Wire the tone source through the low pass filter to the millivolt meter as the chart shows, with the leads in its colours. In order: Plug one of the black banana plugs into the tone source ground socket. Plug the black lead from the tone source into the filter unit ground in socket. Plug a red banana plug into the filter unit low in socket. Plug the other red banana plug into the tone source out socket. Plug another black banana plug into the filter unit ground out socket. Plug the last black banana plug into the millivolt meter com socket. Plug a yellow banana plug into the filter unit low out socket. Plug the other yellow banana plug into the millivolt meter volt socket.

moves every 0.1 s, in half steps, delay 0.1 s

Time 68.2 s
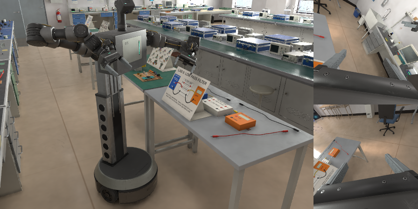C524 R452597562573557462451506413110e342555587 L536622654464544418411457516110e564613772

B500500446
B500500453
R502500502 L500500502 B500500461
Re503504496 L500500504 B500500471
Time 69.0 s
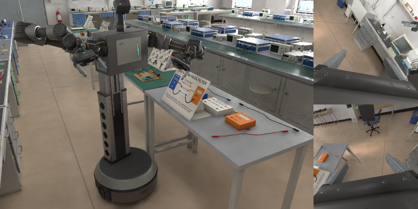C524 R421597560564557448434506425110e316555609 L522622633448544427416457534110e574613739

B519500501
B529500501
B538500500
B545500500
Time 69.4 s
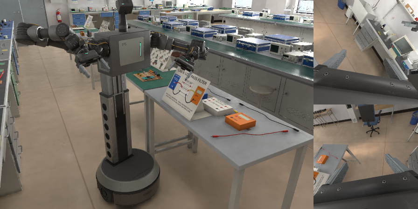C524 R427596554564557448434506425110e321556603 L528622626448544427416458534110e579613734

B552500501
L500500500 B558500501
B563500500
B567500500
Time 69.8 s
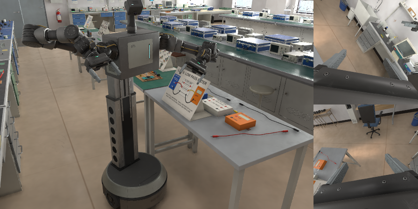C524 R444596537564557448434506425110e337556587 L545622610448544427416457534110e595613718

B569500500
B570500500
B569500500
B566500500
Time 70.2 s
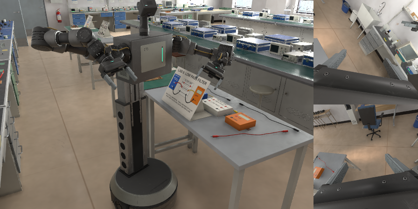C524 R466597516564557448434506425110e358556566 L567622588448544427416457534110e616613698

B562500500
B559500500
B553500500
B545500500
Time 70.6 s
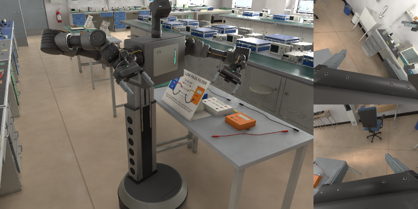C524 R485597497564557448434506425110e378556547 L586622570448544427416457534110e636613678

B537500500
B528500500
B519500500
B509500500
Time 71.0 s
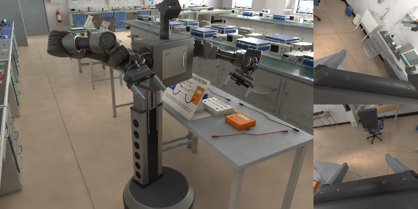C524 R496597486563558449434506425110e390556535 L597623559448544427416457534110e647613667

R497498504 B502500506
B499500518
R500498504 B499500534
L504500503 B500500549
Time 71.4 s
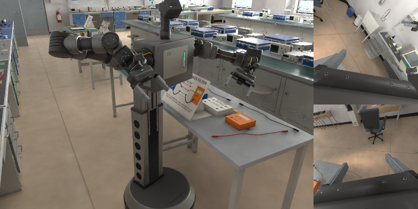C524 R501597486565557451437506423110e394556531 L599622562450544425415457531110e649613668

B500500560
B500500567
R502500502 B500500569
B500500569
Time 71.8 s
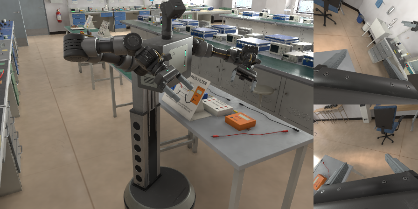C524 R530597489573558463452506413110e414556515 L613622582465544418411457515110e642613694

B500500565
L500500500 B500500554
B500500542
R498500498 B500500527
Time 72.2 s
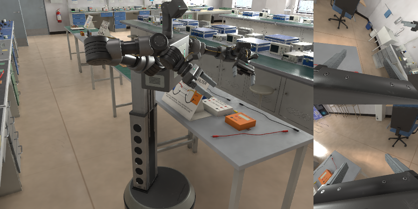C524 R557597497579557477468506405110e440556501 L621622604480544412410457499110e629613720

R494498499 B500500512
R494498497 L496498497
L497500494
hold
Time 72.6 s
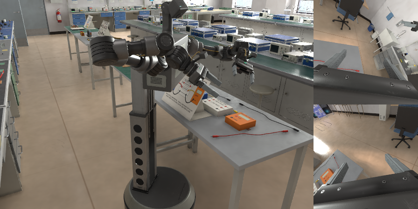C524 R561597499579557480472506404110e446556498 L622622607483544412410457496110e625613726

R502500502
hold
hold
R498500500
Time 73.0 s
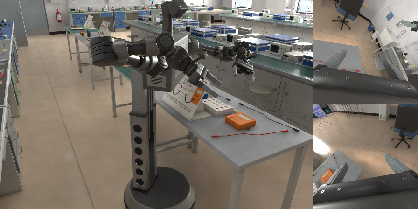C524 R561597499579557480472506404110e446556498 L622622607483544412410457496110e625613725

hold
hold
hold
L501502508500500500460
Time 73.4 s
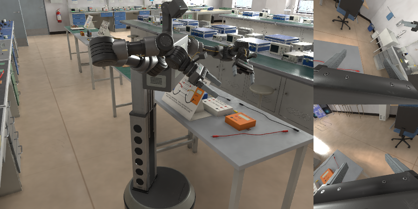C524 R561597499579557480472506404110e446556498 L622622607483544412410457496110e625613725

L502506516500500500460
L504514532500498498460
L506522550502496496460
L511534573503494494460
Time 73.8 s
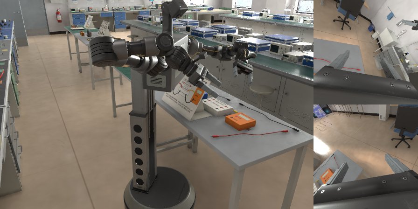C524 R561597499579557480472506404110e446556498 L623624612485545412409458495086e623614729

L513542593503492492460
L514546603505490489466
L517546605505490487500
L516546603506490485500
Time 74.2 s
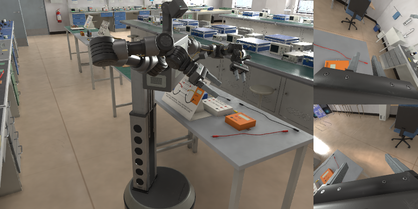C524 R561597499579557480472506404110e446556498 L626633632494548412407465488030e613615747

L516546601506488485500
L516548603508488487500
L516548603508488487500
L516548603508488487500
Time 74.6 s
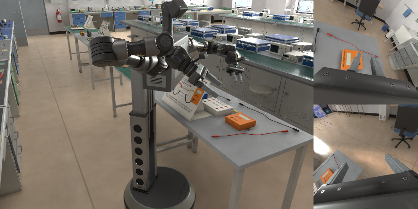C524 R561597499579557480472506404110e446556498 L629643654506553415406476478030e598610766

L517548605509488489500
L517548605509488489500
L517548605511488489500
L514548603511488491500
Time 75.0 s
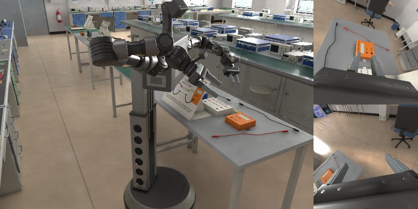C524 R561597499579557480472506404110e446556498 L633654676518557420406486468030e583600778

L515550605509488493500
L516550603509490495500
L515552605509492495500
L514554603509492495500
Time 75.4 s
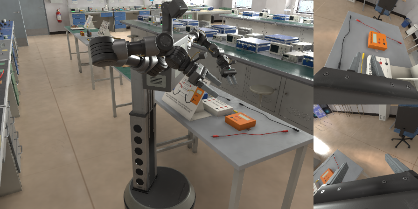C524 R561597499579557480472506404110e446556498 L636664698527561426408493461030e574589783

L514554601508492497500
L514558597508492499500
L511562591508494499500
L510572579506494497500
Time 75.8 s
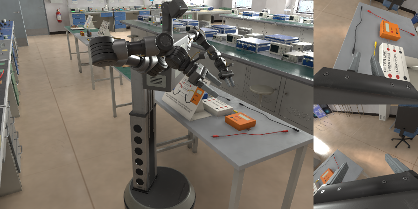C524 R561597499579557480472506404110e446556498 L639676720532565431411498455030e572586784

L507578560504496500500
L504566532504496500500
L501548512
L500530502
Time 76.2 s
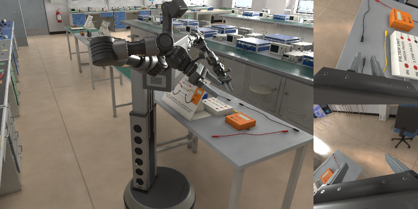C524 R561597499579557480472506404110e446556498 L641691730535566434412500453030e574593783

L500518498
hold
hold
hold
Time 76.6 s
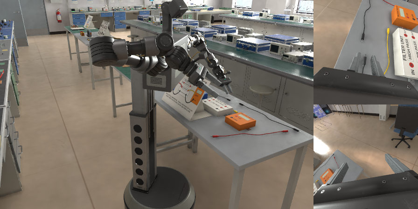C524 R561597499579557480472506404110e446556498 L641694730535567434412500453030e575597782

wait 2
L500510498
L500522496
L499538494
L499548492502500500500
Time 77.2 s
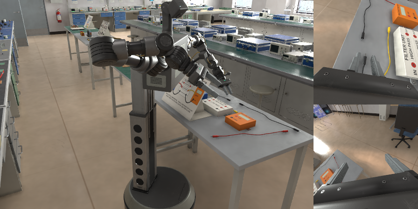C524 R561597499579557480472506404110e446556498 L641697730535567434412500453030e575599782

L499548492
L499538494
L500526496
L500514500
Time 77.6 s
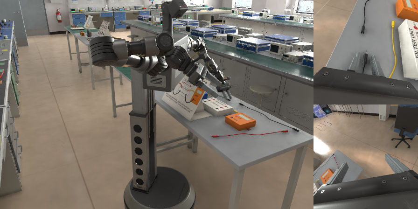C524 R561597499579557480472506404110e446556498 L640706728535567435412500453030e577607780

hold
hold
L500500500500502500470
hold
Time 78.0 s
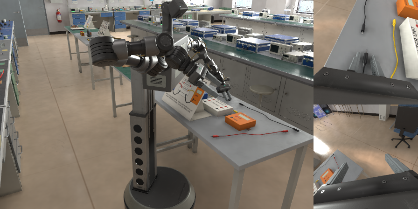C524 R561597499579557480472506404110e446556498 L640708728535567435412500453030e577608780

L500500500500500500500
hold
hold
hold
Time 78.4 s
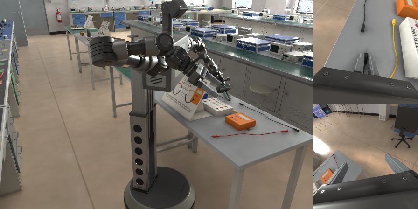C524 R561597499579557480472506404110e446556498 L640708728535567434412500453011e577608780

hold
hold
L500494500
L500486500
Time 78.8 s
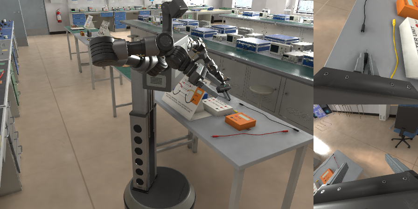C524 R561597499579557480472506404110e446556498 L640707728535567434412500453012e577608780

L496468500499496506500
L488454499497492512500
L464444502497484527500
L438444503495476541500
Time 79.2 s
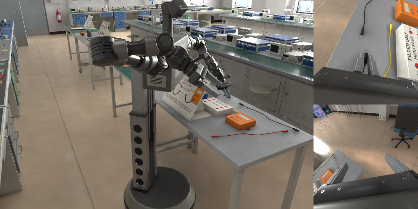C524 R561597499579557480472506404110e446556498 L638700728533569435414494449012e576602781

L424452505494470549500
L422464505496470553500
L424472505499470555500e479452507
L426476505499468557500
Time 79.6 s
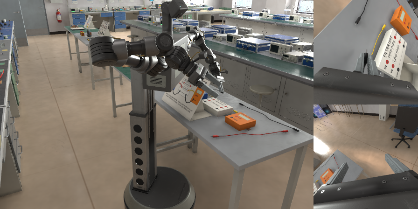C524 R561597499579557480472506404110e446556498 L623691730521577440435465433012e572587784

L428480505501468558500
L428480505505470558500
L430482504509470557500
L432482504511470559500
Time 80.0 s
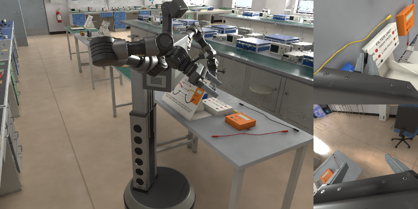C524 R561597499579557480472506404110e446556498 L607686731501583444472447420011e568579785

L430482504513470559500
L430482506515470559500
L428482507519472558500
L426482505521472556500
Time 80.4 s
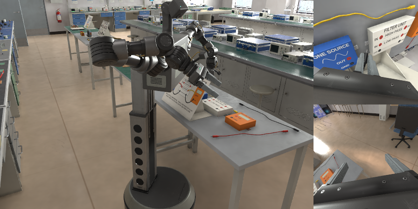C524 R561597499579557480472506404110e446556498 L593682732478584450513452413011e568576784

L422484505523472556500
L418492506525472553500
L424514505526474549500
L438534503525478543500
